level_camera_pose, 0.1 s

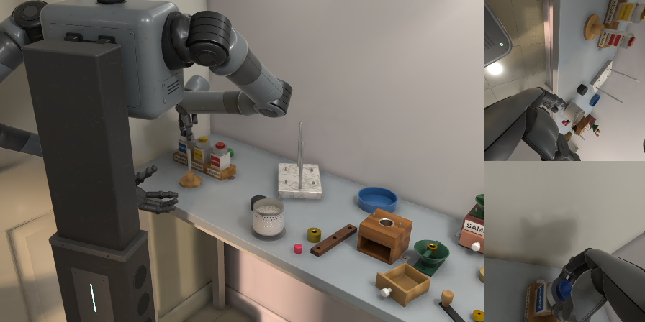R -194 712 1648, -1 100 0, -29 0 96, 41, tips 15 17 123, 26 75 125, 6 75 124, -13 42 57. L -215 675 1211, 93 -35 -12, -37 -90 -24, 96, tips 17 13 122, 29 -106 123, 6 -107 125, -18 -107 121. Base. Camera 818, 0 45 90, 100 0 0
R451678662499600500471500596041t500500500i500500500m500500500r500500500 L446669553593465488463410476096t500500500i500500500m500500500r500500500 B500500500

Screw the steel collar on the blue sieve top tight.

R452678662499600500471500596026t505531492i499484497m500484496r500501500
